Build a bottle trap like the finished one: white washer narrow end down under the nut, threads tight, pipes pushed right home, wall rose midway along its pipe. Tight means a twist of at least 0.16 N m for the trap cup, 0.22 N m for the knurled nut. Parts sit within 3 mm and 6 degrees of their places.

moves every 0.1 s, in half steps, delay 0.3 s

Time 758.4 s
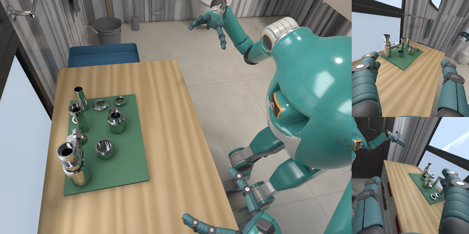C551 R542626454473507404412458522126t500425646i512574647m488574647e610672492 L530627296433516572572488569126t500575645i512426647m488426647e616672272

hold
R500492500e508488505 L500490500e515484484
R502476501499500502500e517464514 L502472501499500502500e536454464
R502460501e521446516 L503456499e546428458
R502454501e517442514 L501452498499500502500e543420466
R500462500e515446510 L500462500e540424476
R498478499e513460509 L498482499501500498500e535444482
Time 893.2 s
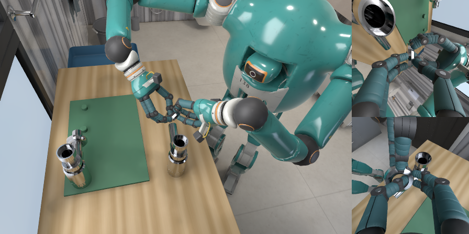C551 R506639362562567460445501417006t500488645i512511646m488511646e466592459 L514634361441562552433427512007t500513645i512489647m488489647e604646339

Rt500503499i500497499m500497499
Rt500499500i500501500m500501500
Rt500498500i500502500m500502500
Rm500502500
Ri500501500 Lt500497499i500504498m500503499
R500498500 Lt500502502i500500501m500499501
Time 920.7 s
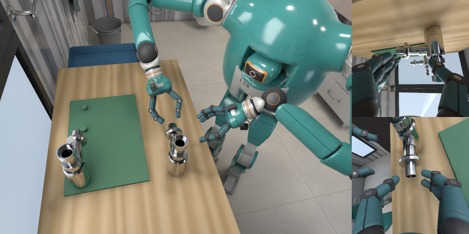C551 R508666382537568437409539488045t500468646i512531646m488531646e474608490 L535658366421561498496491400077t500548646i512453647m488453647e636633317

R511522479t500505500i500495500
R509514487t500505500m500496500
Rt500505500i500495500m500496500
Rt500505500i500496500m500496500
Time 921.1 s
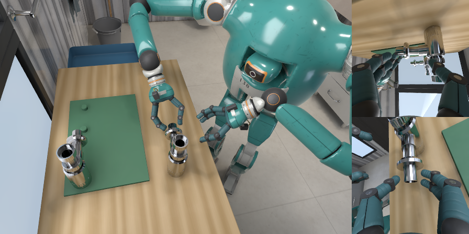C551 R510670377538568437409539488042t500470646i512529646m488529646e474615487 L535658366421561498496491400077t500548646i512453647m488453647e636633317

Rt500505500i500496500m500496500
R500500500t500505500i500496500m500496500
Rt500501500i500495500m500496500
Rt500507498i500496499m500496499
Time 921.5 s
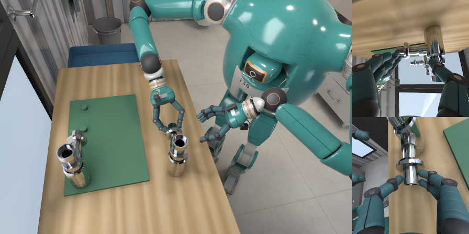C551 R511672376537568437409539488030t500476646i512523646m488524646e474618485 L535658366421561498496491400077t500548646i512453647m488453647e636633317

Rt500521491i500486495m500486495
R500500500501500498500t500533483i500476490m500477491
R500500500502500494500t500535480i500473488m500473488
R498500499502500489500i500472488
R498500499503500488500
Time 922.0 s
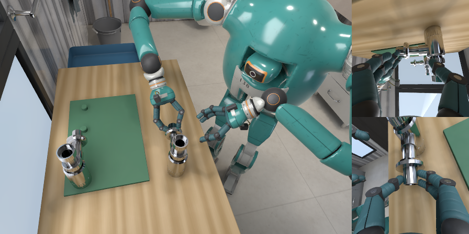C551 R511672376537568437409539488026t500479645i512521646m488522646e474618485 L535658366421561498496491400077t500548646i512453647m488453647e636633317

R498500499504498486500t500533482m500472488
R498500499503498485500
R498500499503500488500t500526488i500478492m500479492
R498500499503500492500t500509497i500492498m500493498
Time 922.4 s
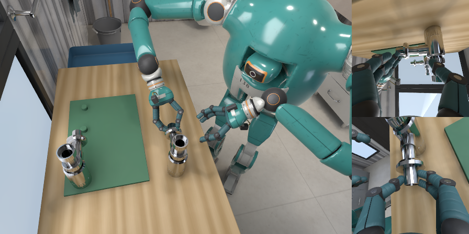C551 R511671376542567438412545489023t500481644i512521646m488522646e474619485 L535658366421561498496491400077t500548646i512453647m488453647e636633317

Rt500499500i500501500m500501500
R500500500500500500500t500498500i500502500m500502500
Rt500498500i500503500m500503500
Rt500497500i500504500m500504500
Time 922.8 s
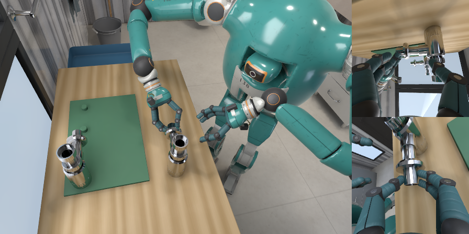C551 R511671376548564440416554489025t500480645i512522646m488522646e474621484 L535658366421561498496491400077t500548646i512453647m488453647e636633317

Rt500493500i500506500m500505500
Ri500504500
Rm500502500
hold
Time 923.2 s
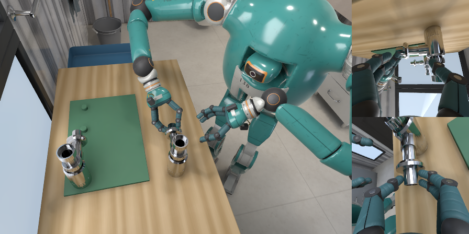C551 R511671376548564440416553489033t500476645i512526647m488526646e474621484 L535658366421561498496491400077t500548646i512453647m488453647e636633317

hold
hold
Rt500499500
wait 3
R500502500499500502500
R502502501498500506500
R502502501496500509500
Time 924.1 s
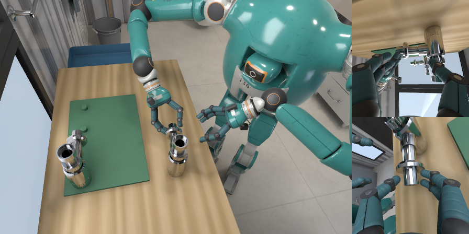C551 R511671376548564440416553489042t500470645i512529647m488529646e474621484 L535658366421561498496491400077t500548646i512453647m488453647e636633317

R502500501494502513500
R501500503495502516500
R503500502496500514500
R502502501496500509500
